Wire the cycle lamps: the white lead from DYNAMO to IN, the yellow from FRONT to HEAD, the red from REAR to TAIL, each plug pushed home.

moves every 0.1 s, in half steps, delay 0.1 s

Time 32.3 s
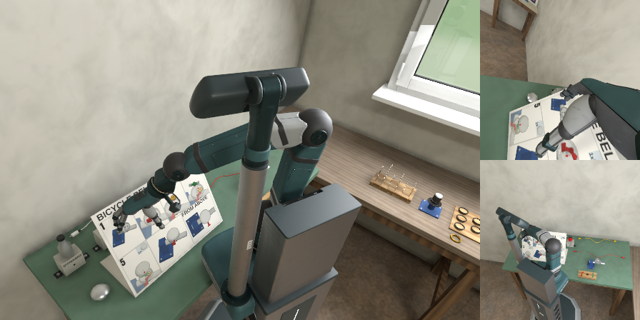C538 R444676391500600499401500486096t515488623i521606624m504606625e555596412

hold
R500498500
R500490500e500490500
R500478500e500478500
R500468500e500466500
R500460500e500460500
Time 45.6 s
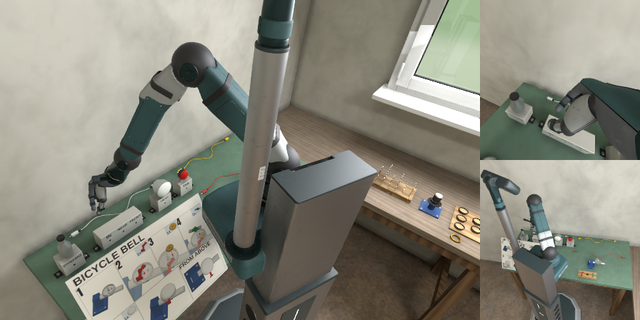C538 R399691418485590460426517565008t515530624i516561625m507544573e480564416

R444584549504506524500i499504501
R448588544504506524500t500499500
R453590540504506524500
R459588536504506524500i500501500
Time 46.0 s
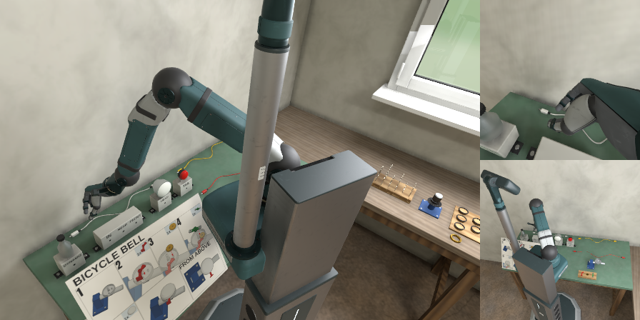C538 R385710428467587464428502569011t515528625i515565626m506544574e464587423

R467578529504504520500
R474564523503504517500
R483544517501502512500
R490528511501502507500
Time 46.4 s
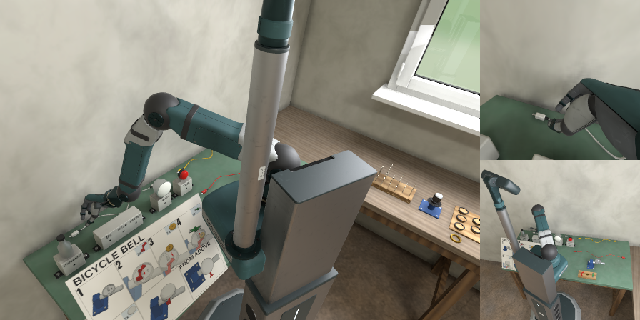C538 R379723433457584466430493571011t515528624i515565626m506544574e459600425

R495514506
R499506502501500503500
hold
R502500501
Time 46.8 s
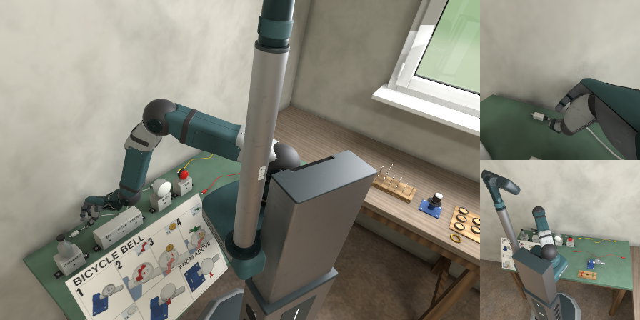C538 R378725434455583467430490571011t515528624i515565626m506544574e457605426

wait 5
R499500502
hold
hold
hold
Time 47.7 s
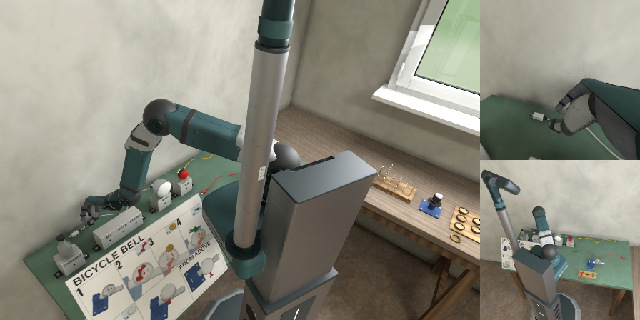C538 R378726434455583467430490571011t515528624i515565626m506544574e457606426

R493502497
R485504491500498500500
R476512485500496500500
R472520480500496500500
R475528482500496500500
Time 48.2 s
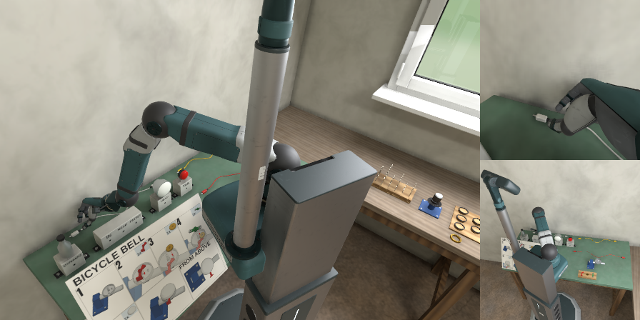C538 R374727432455583466429490570011t515528624i515565626m506544574e456610425

R482530487
R490524493500498500500
R495518496
hold
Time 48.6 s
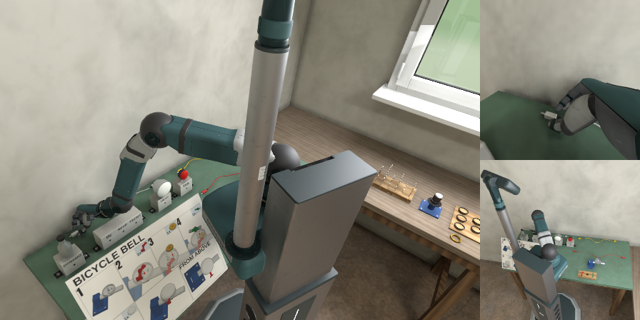C538 R371733429456583465428490568011t515528624i515565626m506544574e455615424

hold
hold
R502504501t499502500i500496500
R503500499503498499500i500496499
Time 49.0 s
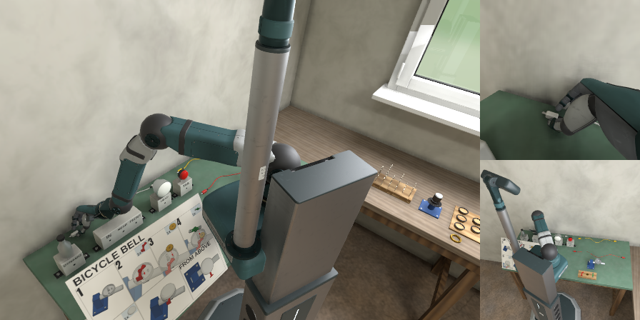C538 R371733429456583465428490568009t516530624i515564626m506544574e455615423

R504500495504496495500t500506499i501492498m500500497
R507500494503494493500t500510498i502490497
R511498492506492487500i501492498m500500497
R511496490510488483500t499505499i500495499m500500497
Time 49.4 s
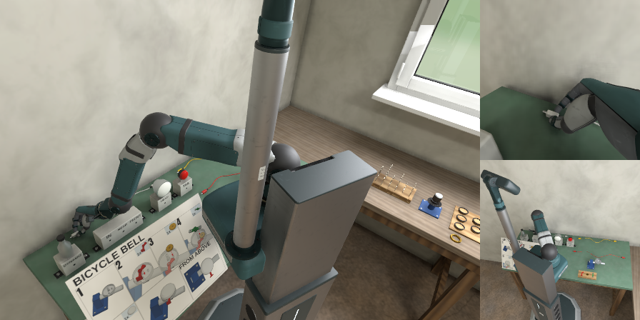C538 R372733428461585466425492566001t517535623i517558624m506544572e455614423

R507498490510486483500t499503499i500496499m501500497
R503500495509488485500i500497499m501500497
R499500497508490488500t500501499i500498499m500500497
R499502497505494494500i500499500m500500497
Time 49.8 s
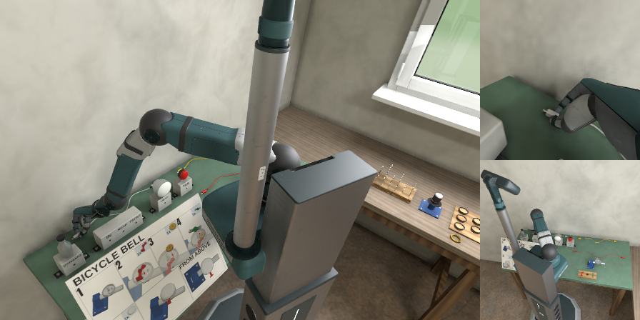C538 R374733426475592470418497558001t516535624i516558624m507544568e455611422

R500502500502498496500m500500499
R500500500t500502500i500498500
Rt500502500i501496499
Rm500500499
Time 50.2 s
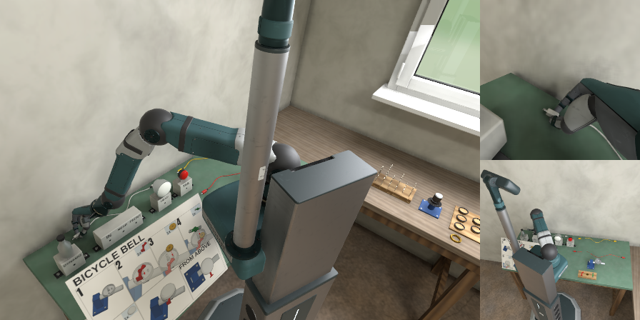C538 R374733426477593470418498557002t516535624i516559625m507544567e455611422

Rt500504499i501495498
R502502501t501511497i502489496
Rt502518494i503482493
R501502503t502520492i503481492m500501499
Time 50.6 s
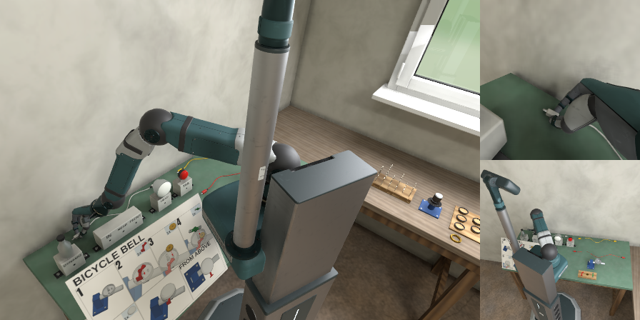C538 R374733426477592470418498557000t516535624i517558624m507544566e455611422

R499500502t501521492i503480491m500501498
R501490503i503479491
R503476504m500500498
R508452506
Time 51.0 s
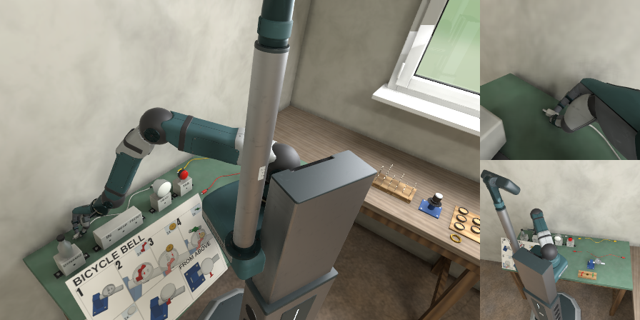C538 R374731427476593470418497557000t515536623i520557625m507545564e456608422

R515430511499504502500t503521491
R524412520498506504500
R532402526498508504500t507521491
R537400530496510503500
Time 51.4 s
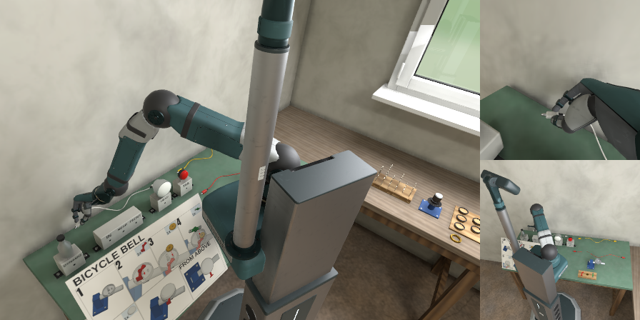C538 R378714431473592471420496560000t513537623i521557625m507545563e461592423

R538402531496512503500t508520492i499479490
R540404537496512503500
R542404542498512504500
R542408548499512502500
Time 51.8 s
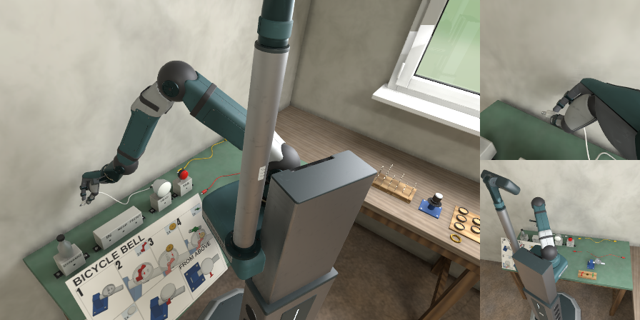C538 R387693438468590471426495567000t516536623i519557625m507545563e472574425

R543412555498514499500
R543416560499514497500
R543418564499514497500
R543422569499514497500
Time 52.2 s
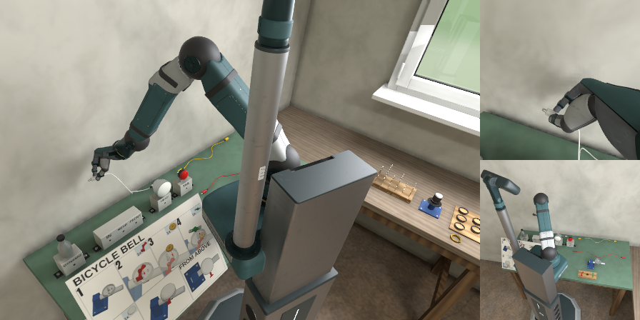C538 R394678448465590473432495573000t518536624i518557625m507545563e482564427

R544424571500514496500
R547424570500514496500
R551426570500516496500
R553426571500516496500
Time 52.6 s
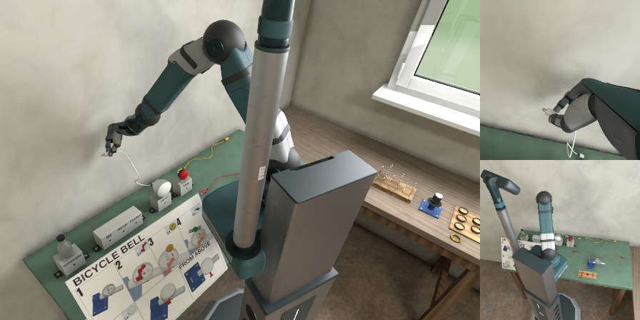C538 R404662462465591477440497580000t518536624i518557625m507545563e496554428

R553428571500514496500
R553428567501514494500
R554424565499514493500
R555420561498514495500
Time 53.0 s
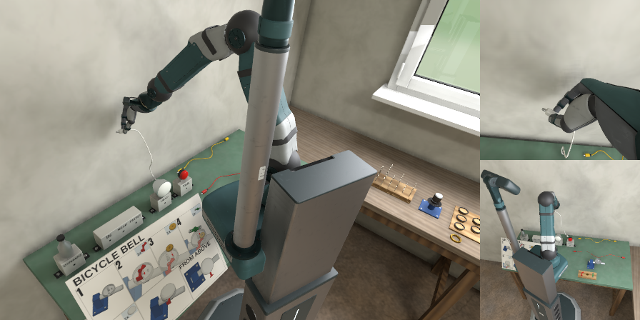C538 R414646476465592480449499586000t518536624i518557625m507545563e509548427

R555416557498514495500
R554412550498514495500
R552408544497514496500
R551406537497514496500t504521491
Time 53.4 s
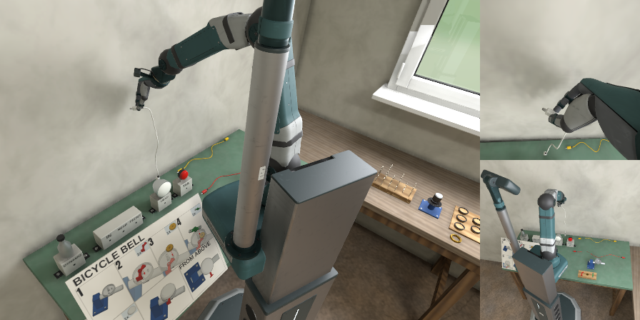C538 R427626488466592482460503591000t518536624i518557625m507545563e523543422

R551404533495512496500
R556406531496512494500
R562412527495514496500
R576426522495516496500
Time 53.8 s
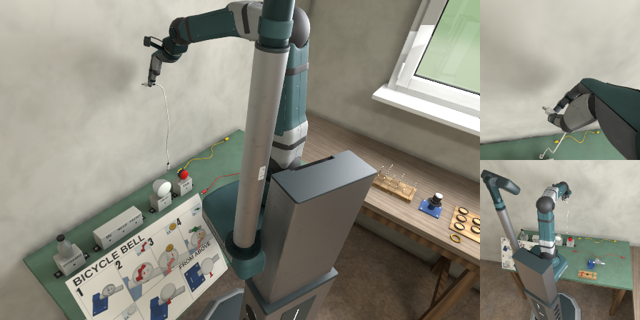C538 R439607494467593483469506595000t520536624i518557625m507545563e531541416

R590444516494518495500
R603476506494518495500
R606508499494520495500
R598542488493520497500
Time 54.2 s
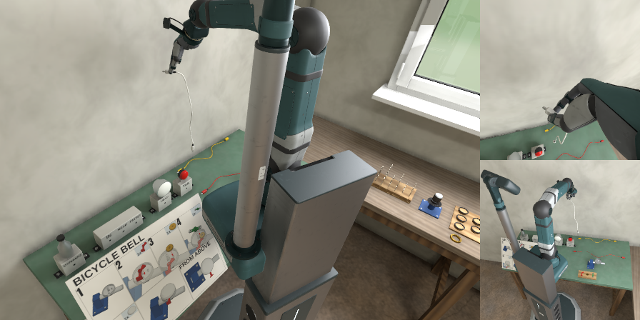C538 R458601495467593483482511598000t520536623i518557625m507545563e540540408

R585566483492520498500t501521492
R566586478491520500500
R545598475489520504500
R523604473489516504500
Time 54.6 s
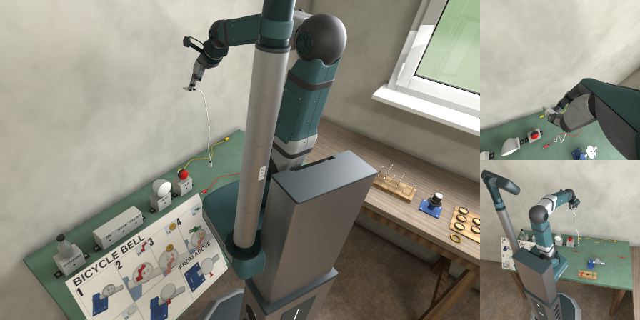C538 R472617490463591482496517598000t520536624i518557625m507545563e544541401

R506606472489514506500
R493606468488514507500
R484602464488514507500
R473594454487512509500
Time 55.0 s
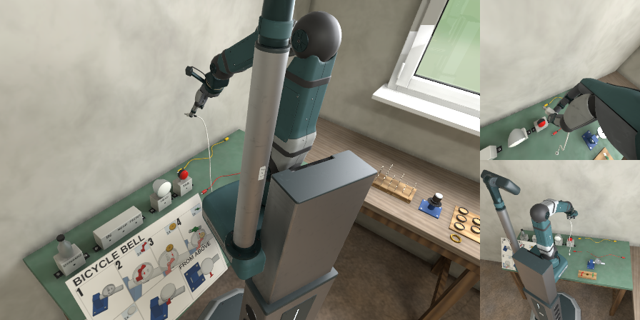C538 R471637484457588479504525597000t520536624i518557625m507545563e542541404

R464588445484512510500
R453574436483512512500
R443560429481512513500t500521492
R435544421479512512500
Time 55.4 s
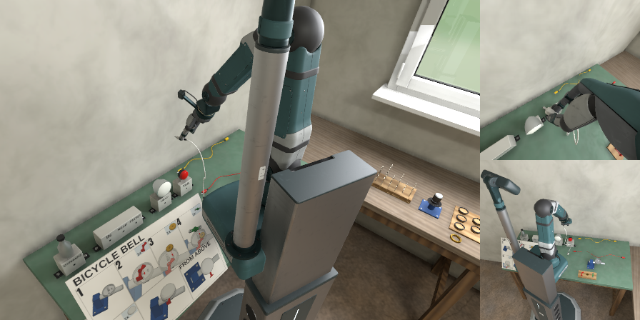C538 R463654472449582474510536593000t520536624i518557625m507545563e535540413

R431532417479512512500
R429532416480512510500
R431536417478512510500
R432546418479512508500
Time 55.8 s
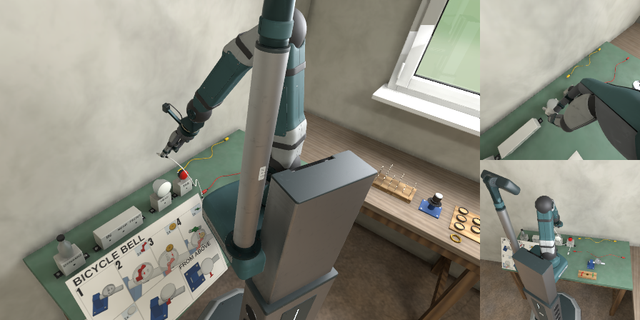C538 R449662456440573467515551585000t519536624i518557625m507545563e527541417

R436556419480512506500
R441566424480512504500
R447574429480514504500
R452580433481514502500
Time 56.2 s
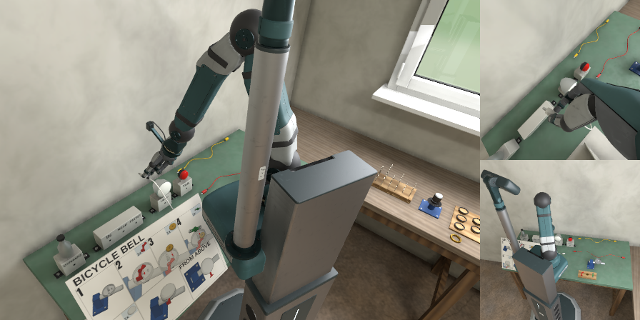C538 R435676439434565463521564573000t519536624i518557625m507545563e506548421

R455584435484514501500
R457586440485514500500
R458588443485514500500
R461592446487512500500
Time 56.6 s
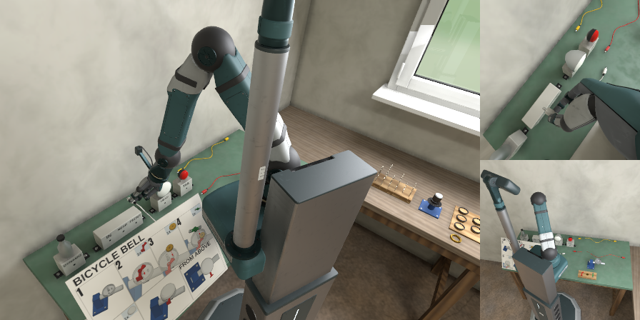C538 R426694426430560462529572563000t519536624i518557625m507545563e486559420

R464594450487512499500
R465594453487512499500
R466594455490512498500
R470586460490510498500
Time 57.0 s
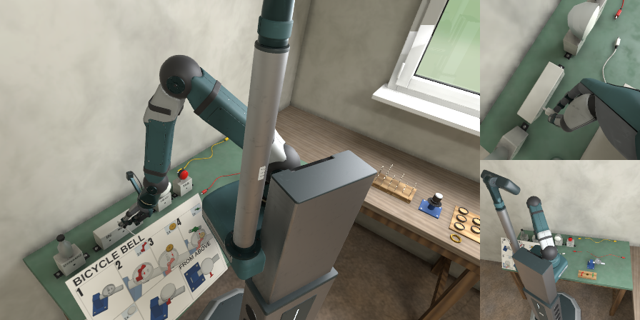C538 R419711418427558463534576555000t519536624i518557625m507545563e473572417

R478574467492510498500
R485554480
R491536487497504501500
R494520493
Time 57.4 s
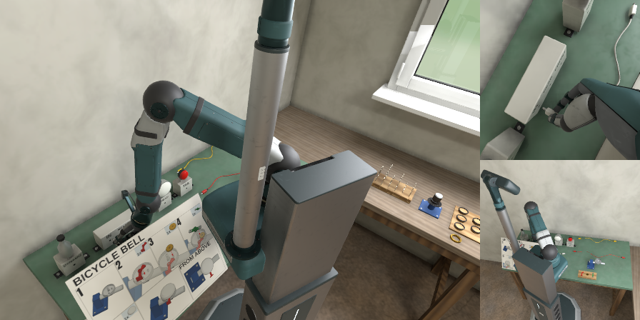C538 R415726412426557465538579549000t519536624i518557625m507545563e462588412

R499512497
hold
hold
Rt500521491
hold
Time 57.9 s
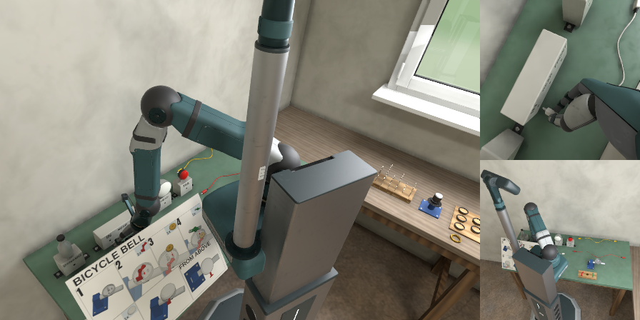C538 R414728411426557465538579548000t519536624i518557625m507545563e461589412

hold
hold
hold
hold
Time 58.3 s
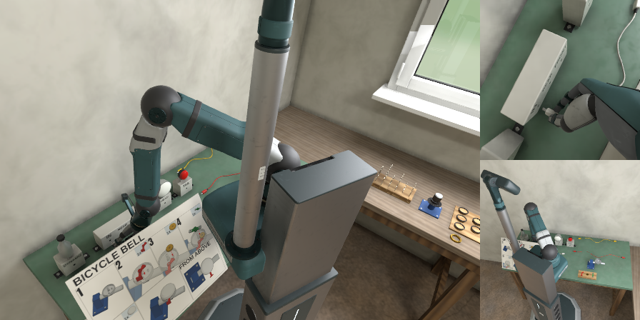C538 R414728411426557465538579548000t518536624i518557625m507545563e461589412

hold
hold
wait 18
R499500502499502497500
R496502503498504495500
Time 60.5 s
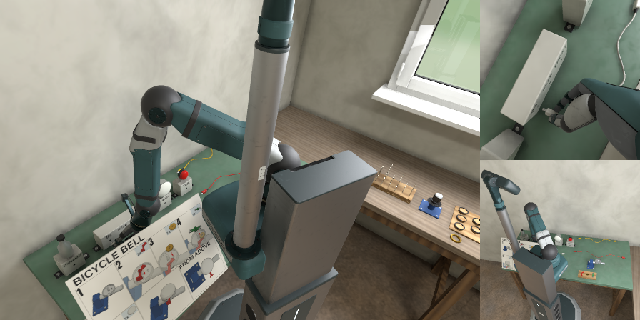C538 R414728411426557465538579548000t518536624i518557625m507545563e461589412

R493502506
R493502506499502497500
R492500507
R492498507501502498500
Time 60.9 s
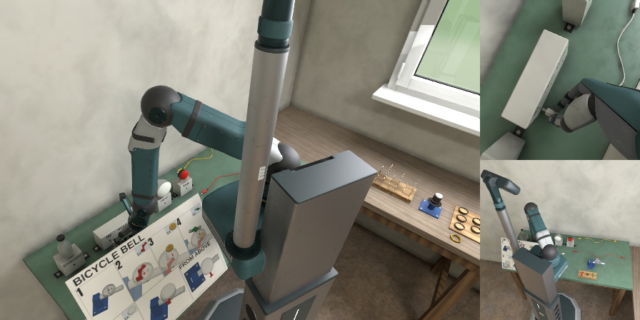C538 R413728413426559467541578547000t518536624i518557625m507545563e461590413

R492498507499502497500t502520492i502478489
R490500507499504497500
R490500507499504497500
R489500506499502497500
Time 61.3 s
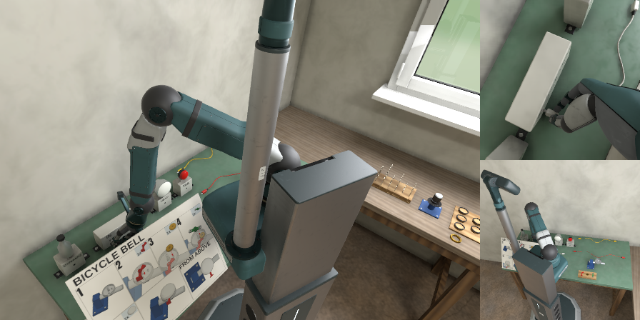C538 R412728414427560468544578546000t516536624i518556625m507545563e461590413

hold
R492498503t506521492
hold
hold
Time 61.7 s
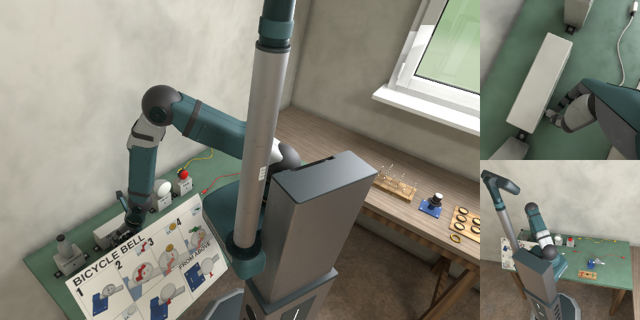C538 R411728414428561468545577545000t516536624i518557625m507545563e461590413

Rt506524489i503475487
Rt507528487i505472485
Ri505472484
R492500503t507529487
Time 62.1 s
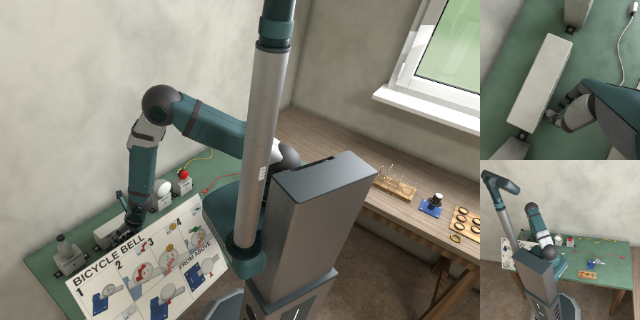C538 R411728414428561468545577545000t516536624i516556624m507545563e461590414

R489500504500502500500i506472485
R484500506
R481498509
R478498510
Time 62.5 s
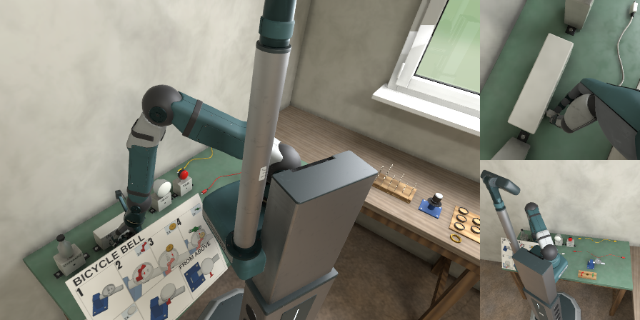C538 R411728415428561468545577545000t515536624i516556624m507545563e461590414

hold
hold
R490500502t504529486
R496502498
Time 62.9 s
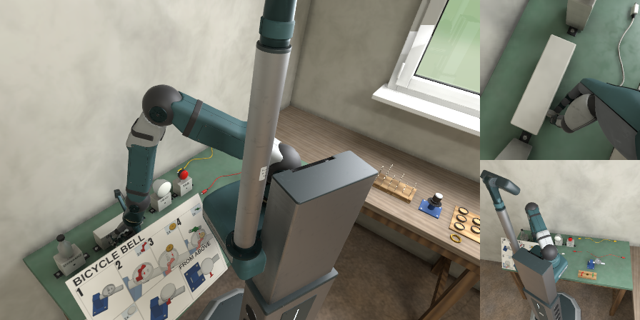C538 R410728415428562468546577545000t515536624i516556624m507545563e461590414

R501502498
R504502497
hold
hold
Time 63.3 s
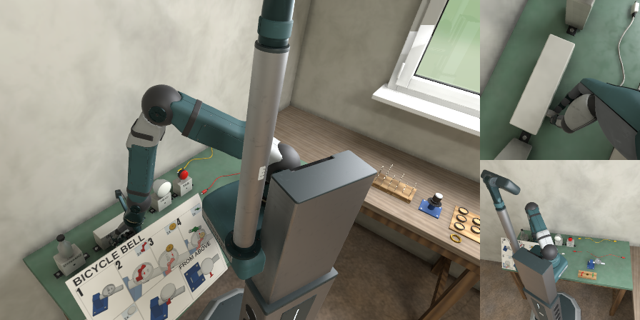C538 R410728415427561468545577545000t515536624i516556624m507545563e461590414

hold
Rt502516494i503486494
Rt499500500i500499500
Rt500498500i500502500
Rt500496500i499504500
Rt500494500i499506500m500500502
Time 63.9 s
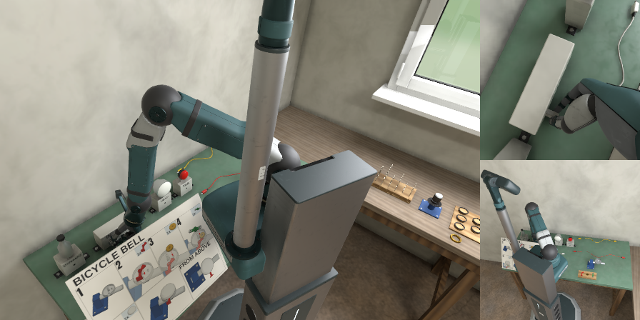C538 R410728415427561468545577545004t515533624i516558625m507545563e461590414

Rt500494500i499508500m500497504
R500500500t500496500i499505500m500499507
Rt500499500i499502500m500500504
Rm500500503
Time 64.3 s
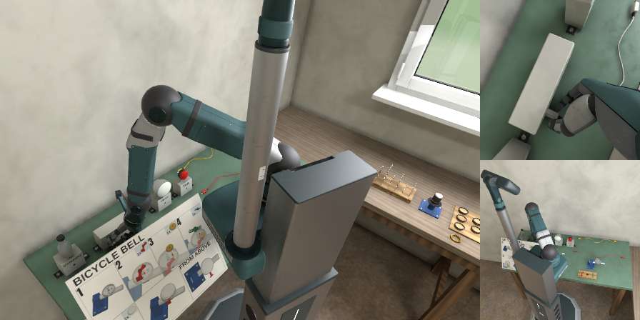C538 R410728415427561468545577545011t515528624i515565625m507543568e461590414

Ri500500501m499500502
R505496503
R513490506502498501500m500500502
R523486513504492502500m500500502
R535484521508484502500m500500502
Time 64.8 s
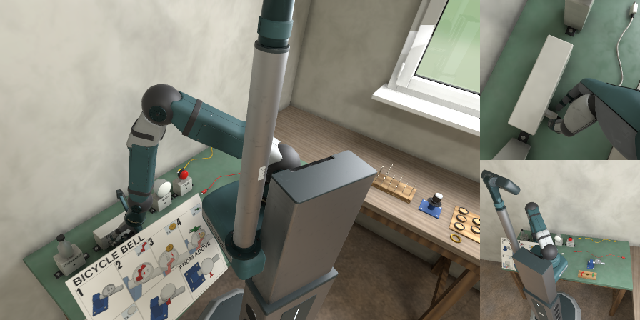C538 R412727415427561468545577545011t515528624i515566626m506543570e462589414

R543486527512476503500m500500502
R545488527514470502500m500500502
R544490529516466503500m500501502
R541490530517466501500
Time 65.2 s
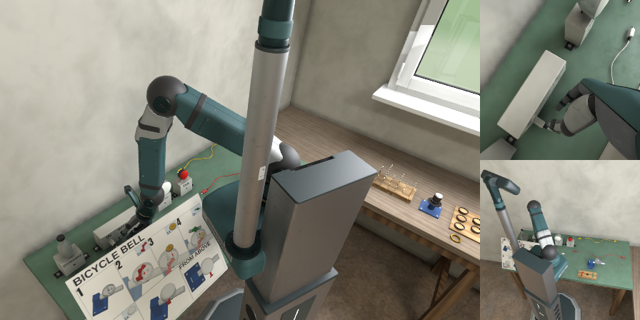C538 R420725420432562462535574558011t515528624i515566626m506542573e464585418

R541492530517466501500
R540492528519466502500
R540492528519466502500
R539492529520468500500
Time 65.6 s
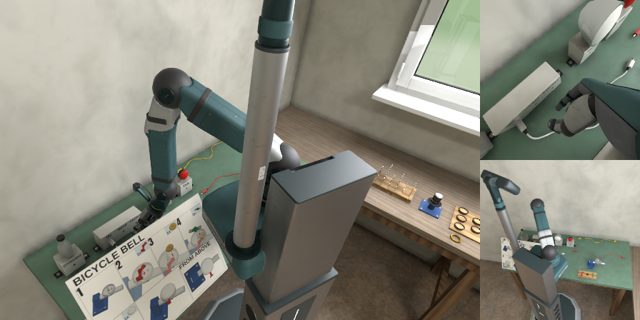C538 R430723426443568453515564575012t515528624i515566626m506543574e467582426

R537492529520468500500
R536494526520468500500
R535494525520468500500
R534494527521468499500
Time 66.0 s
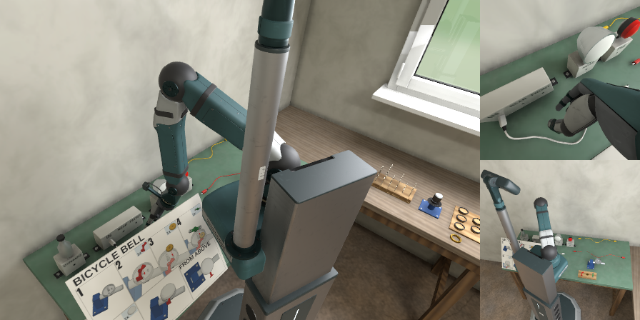C538 R438722432454575451495553585012t515528624i515566626m506543574e470580432

R532494526521468499500
R532494526521470499500
R530496525521470499500
R531496523521468497500
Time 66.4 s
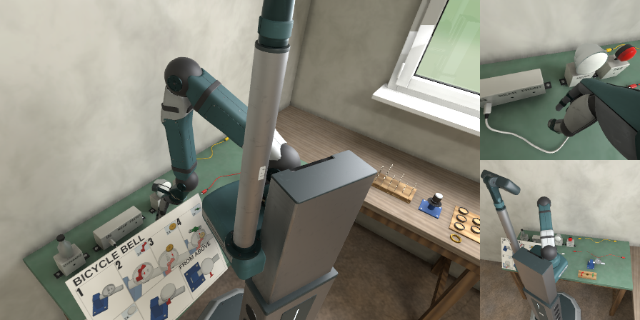C538 R445720437466582454476539589012t515528624i515566626m506543574e472579437

R528496524523468498500
R527496523523470498500
R524498524522470495500
R524500524522470495500
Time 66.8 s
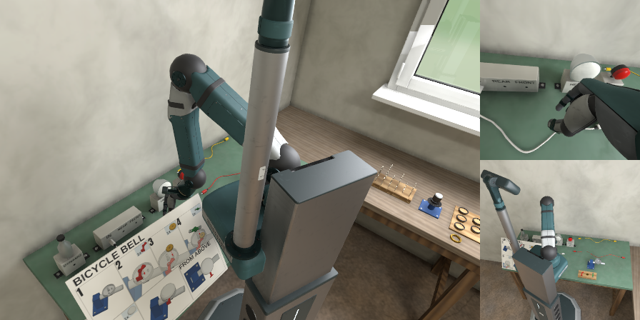C538 R451720442476589461459527587012t515528624i515566626m506543574e474579440

R522500524524470496500
R522500524524470496500
R522500524522472495500
R523500522523472493500
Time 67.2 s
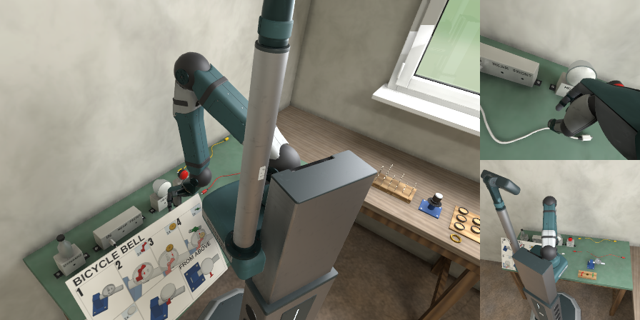C538 R456720447487595473441514579012t515528624i515566626m506543574e476579444

R523500522525470494500
R521500521525470494500
R521502521523472493500
R522502519524472491500
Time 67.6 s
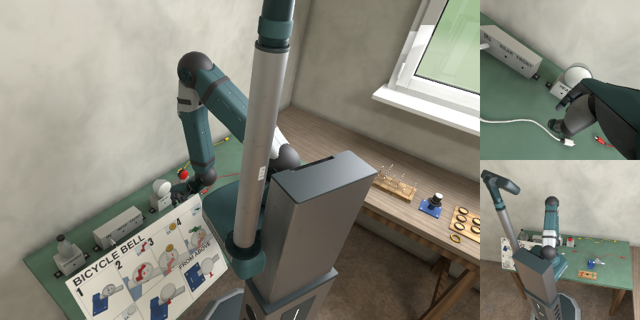C538 R461720453496599490424503565012t515528624i515566626m506543574e478580449

R524502520526472492500
R524500520526474492500
R523500517524474491500
R523500517524474491500
